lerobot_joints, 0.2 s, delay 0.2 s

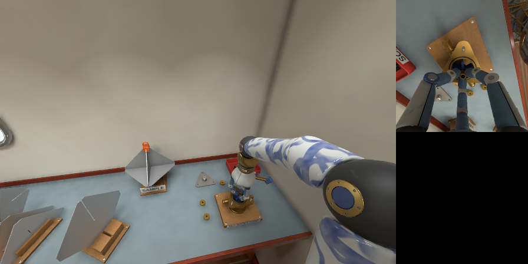R joints 26 15 39 112 -11 57 -123, 452 54 105, 0 0 -100, -78 63 0, 8, tips 0 -12 146, 11 8 147, -9 6 147. Torso joints 423. Base. Camera 29 165 668, 83 13 -54, 16 -99 0
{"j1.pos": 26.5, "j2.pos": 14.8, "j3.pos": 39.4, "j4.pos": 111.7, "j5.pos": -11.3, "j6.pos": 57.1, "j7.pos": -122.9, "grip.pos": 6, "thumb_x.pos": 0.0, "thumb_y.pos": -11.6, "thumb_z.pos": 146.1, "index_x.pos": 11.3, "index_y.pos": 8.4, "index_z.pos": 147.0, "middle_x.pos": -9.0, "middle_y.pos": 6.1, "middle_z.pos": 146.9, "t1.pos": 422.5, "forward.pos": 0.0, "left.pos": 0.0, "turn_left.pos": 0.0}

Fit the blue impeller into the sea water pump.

{"j1.pos": 24.2, "j2.pos": 15.6, "j3.pos": 37.0, "j4.pos": 113.0, "j5.pos": -11.6, "j6.pos": 54.8, "j7.pos": -111.1, "grip.pos": 0, "thumb_x.pos": -1.0, "thumb_y.pos": -7.6, "thumb_z.pos": 144.1, "index_x.pos": 2.5, "index_y.pos": 3.4, "index_z.pos": 142.6, "middle_x.pos": -1.8, "middle_y.pos": 4.5, "middle_z.pos": 143.8, "t1.pos": 422.5, "forward.pos": 0.0, "left.pos": 0.0, "turn_left.pos": 0.0}
